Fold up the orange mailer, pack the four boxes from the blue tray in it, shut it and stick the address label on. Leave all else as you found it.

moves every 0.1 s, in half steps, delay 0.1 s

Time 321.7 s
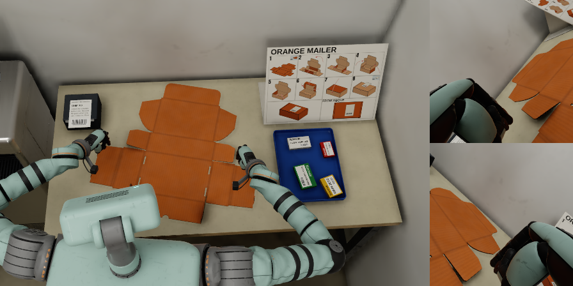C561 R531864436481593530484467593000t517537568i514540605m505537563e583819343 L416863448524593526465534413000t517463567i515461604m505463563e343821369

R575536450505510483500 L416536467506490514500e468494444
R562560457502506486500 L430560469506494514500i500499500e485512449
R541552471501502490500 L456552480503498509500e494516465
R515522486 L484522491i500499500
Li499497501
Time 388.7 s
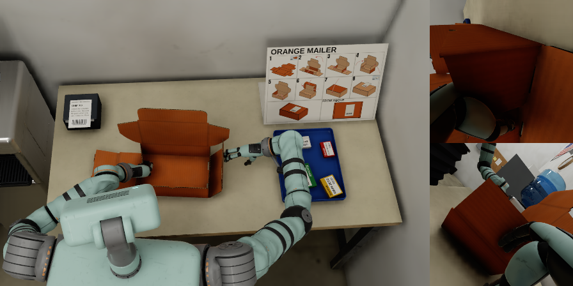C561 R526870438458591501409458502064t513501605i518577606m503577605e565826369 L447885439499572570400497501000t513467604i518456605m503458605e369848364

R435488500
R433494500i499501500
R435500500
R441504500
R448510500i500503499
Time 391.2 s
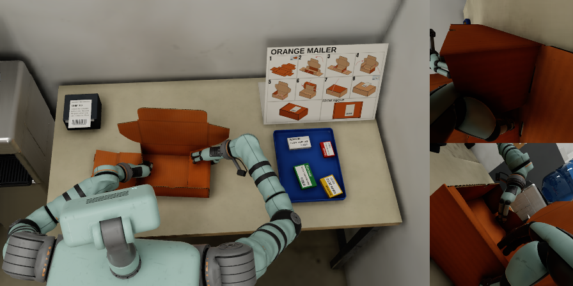C561 R500877439479596518402479499047t513511605i518571605m503570605e558833368 L447885439499572570400497501000t513466604i516456605m503458605e369848364

R506508502517504486500t500504500i500493500m500496500
R508508502514504488500t500505499m500496499
R508508502514504490500t500505499i499494499m500496499
R506508502516504490500t500505499i499494499m500496500 L501506498
R504504501511502493500i500494499
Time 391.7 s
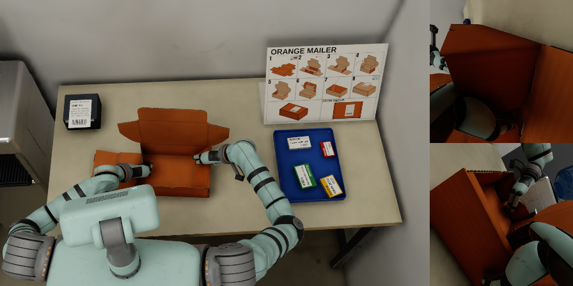C561 R502879441491594532400491500035t513517604i518567605m503564605e560834364 L447885439499572570400497501000t513466604i516456605m503458605e369848364

Rt500503500i500495500m500497500
Rt500503500i500495500m500497500
Ri500495500m500497500 L500498500500500500500
Rt500503500i500494500m500497500 Lt502471484m501514491
Rt500505499i500493499m500496499
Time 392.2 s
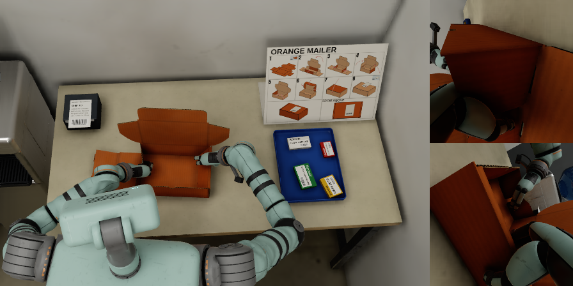C561 R503880441495593537400494500028t513521604i518563605m504561605e561835363 L447885439499573569400497501000t513466604i516456605m503458605e369848364

Rt501507499i499493499m500496499
Rt501508498i499493498m500496499
Rt501509498i500493499 L499500497
Rt501510498i500493499m500497500
R499498497503500499500t501511497i500493499m500497500 L499502497
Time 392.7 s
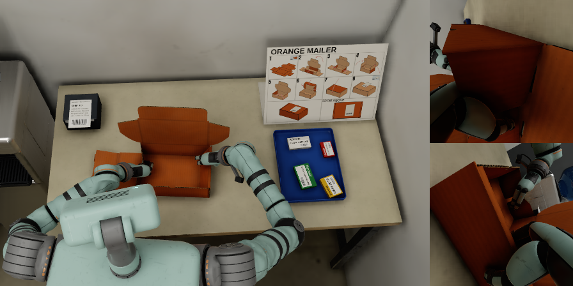C561 R503880441495593537400494500021t513524604i518558605m504557604e561835363 L448885439499572569400497501000t513466604i516456605m504458605e369848364

R503500499510502495500t501512496i500493498m500496499 L499506496504500499500
R504502499515504492500t501514496i500492498m500496499 L500508494
R504504499513504493500m500496499
R504504499509502497500t501512497i499492498m500495499 L501506498
R506504502506502495500t502512496i499490497m500494498
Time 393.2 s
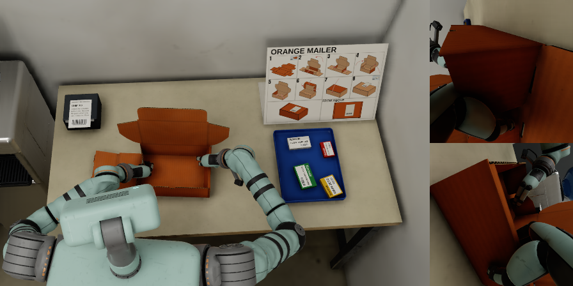C561 R504881441499590544400498502012t513529602i518554604m503554604e561836360 L448885439499572570400498501000t513466604i516456605m504458605e370848364

R506506502t502513496i499489497m500493498 L501506496
R506504502503500499500t502513495i500488496
Rt502514494i500487496m501492497 L503506499
Rt502515494
Rt502516494i499486496
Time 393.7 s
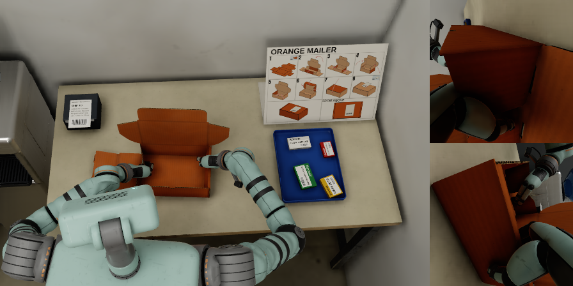C561 R504881441500588547400499502011t513531603i518554604m503554605e561837359 L448885439499572569400498501000t513466604i516456605m504458605e370848364

hold
Rt503518492i499485495m500491497
R504508501 L501506498502500501500
R503514503503500499500t503519491i499484494 L501506498498500499500
R503518503 L501504498496500501500
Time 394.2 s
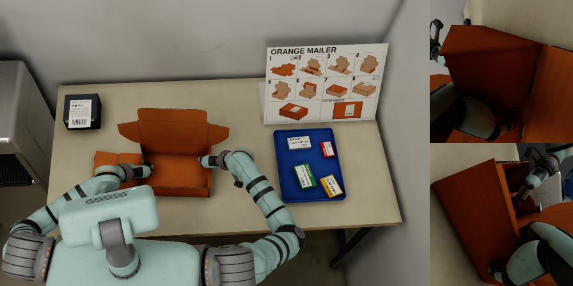C561 R504881442500588548400499503009t513531602i519553605m504553604e561837359 L448885439499572569400498501000t513466604i516456605m504458605e370848364

R503522503t503521490i498485494m500492496 L500504500494500500500
R503528503 L502502501494500500500
R501524503t504523489i499485494m500492497
R502522501
R502520501
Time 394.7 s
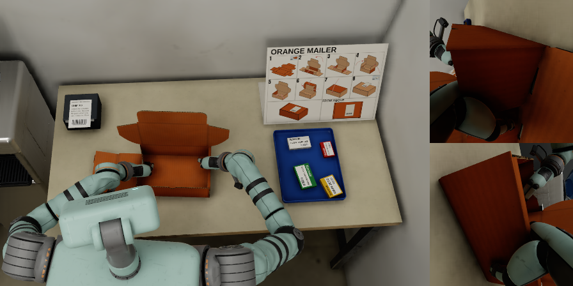C561 R505884442500587549400499503003t512533602i518549603m504550603e560838358 L448885439498576565400497501000t513466604i516456605m504458605e370847366

R502520501
hold
Lt501471484
hold
hold
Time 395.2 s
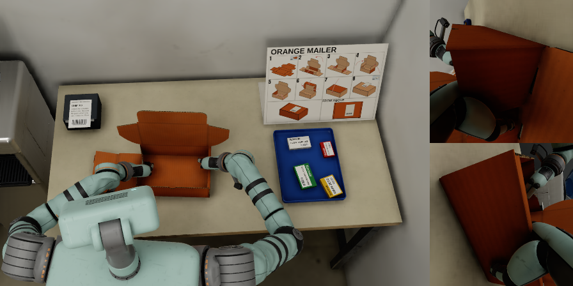C561 R505884442500587549400499503003t511533602i521548603m504549603e560838358 L448885439498576566400497501000t513466604i516456605m504458605e370847366

R502522501t504518492i496490496m500495499
R502528501t503512496i497493498m500497500
R504530501t503508498i498496499m500498500
R504530501t504506498i499497499m500499500
R504530501t503505499i499499500
Rt503504499m500500501
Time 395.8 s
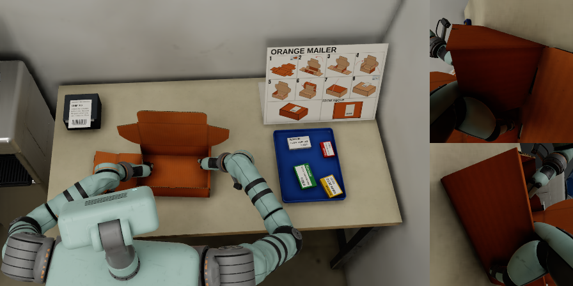C561 R504885442501588548400499503005t510531603i518548604m504549604e560839359 L448885439498576566400497501000t513466604i516456605m504458605e370847366

R506526502t503503499i500501500
R506526502
Rt502503499
Rt502503500m500501500
Rt502502500i500501501
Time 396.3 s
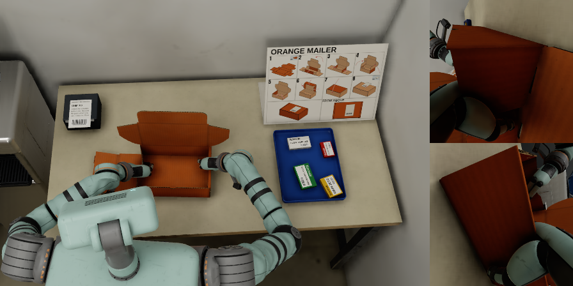C561 R504886442502589546400500504008t511529603i517549604m504550605e559838359 L448885438499576565400497501000t513466604i516456605m504458605e370847366

Rt502503500i500500501m500500499
Rt501504499
Rm500499500
hold
Rt501504499
Lt500479490i500513494m501510494
R506518502 Lt500494498i500504499m500503499
R506512502 L501492503496500499500t500501500i500499500m501499500
Ri500499500m500499500 L498464506484500497500t500501500i500499500m502499500
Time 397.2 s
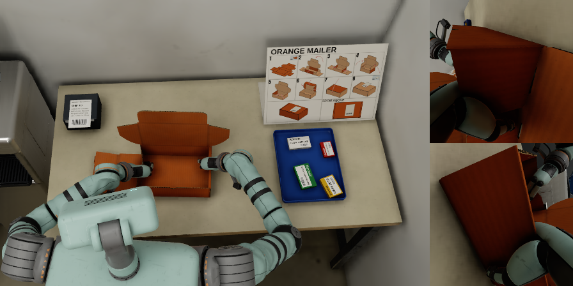C561 R504886442502589546400501504008t512528604i517549605m504549605e559838359 L448885438499576565400497501000t513467604i516455605m502458605e370847366

L496436505471500497500t500501500i500498500m501498500
L495422503466502495500t500502500i500498500m500498500
L491420501466502495500t500506500i500494500m500491500
L487422502466502495500t500512500i501488500m500486499
L477436501465502491500i501489500m500487499
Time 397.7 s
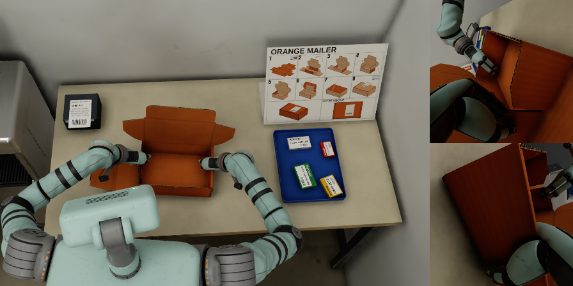C561 R505886442501588547400500503008t513529604i517549605m504549605e559839359 L446868438502590543400501502009t513472604i516450605m504450606e365836377

L447470496469502486500m500493500e463472499
L416504492474502483500i501497500e450492465
L404520491477504480500
L402522490479504481500
L402524490479502481500
